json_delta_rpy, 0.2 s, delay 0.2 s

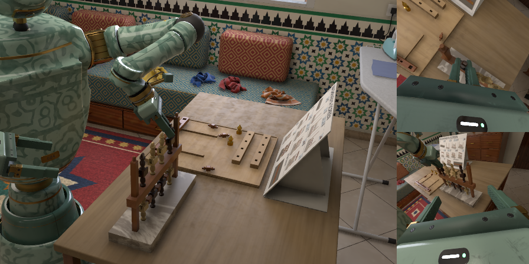R 462 -158 264, 36 88 -33, 93 -38 0, 110. L 463 204 211, 38 42 -82, 74 -67 -1, 13. Base. Camera 1219 -505 752, -60 66 -46, 72 69 6

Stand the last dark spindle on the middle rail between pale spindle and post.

{"left": {"grip": 0.31}}
